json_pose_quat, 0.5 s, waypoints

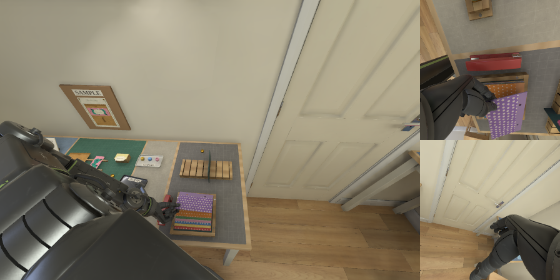R 403 -400 543, 0 0 -100, 100 0 0, 81, tips 13 -10 103, 18 89 104, 3 90 105, -11 90 102, -24 88 86. L 267 296 82, 81 -48 -33, 42 7 91, 0, tips 12 -37 104, 20 -44 106, 5 -45 105, -9 -35 47, -18 -35 43. Base. Head 33 46. Camera 119 44 739, 58 38 -72, 54 -84 0
{"right": {"position": [0.403, -0.400, 0.543], "rotation": [0.001, -0.707, -0.707, 0.000], "gripper": 0.081, "thumb": [0.013, -0.010, 0.103], "index": [0.018, 0.089, 0.104], "middle": [0.003, 0.090, 0.105], "ring": [-0.011, 0.090, 0.102], "little": [-0.024, 0.088, 0.086]}, "left": {"position": [0.267, 0.296, 0.082], "rotation": [0.536, 0.648, 0.497, 0.212], "gripper": 0.000, "thumb": [0.012, -0.037, 0.104], "index": [0.020, -0.044, 0.106], "middle": [0.005, -0.045, 0.105], "ring": [-0.009, -0.035, 0.047], "little": [-0.018, -0.035, 0.043]}, "base": [0.000, 0.000, 0.000], "head": [0.572, 0.802]}

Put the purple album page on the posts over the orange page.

{"left": {"position": [0.270, 0.297, 0.066], "rotation": [0.541, 0.626, 0.522, 0.209], "thumb": [0.021, -0.077, 0.074], "index": [0.012, -0.018, 0.090], "middle": [0.004, -0.024, 0.091]}}
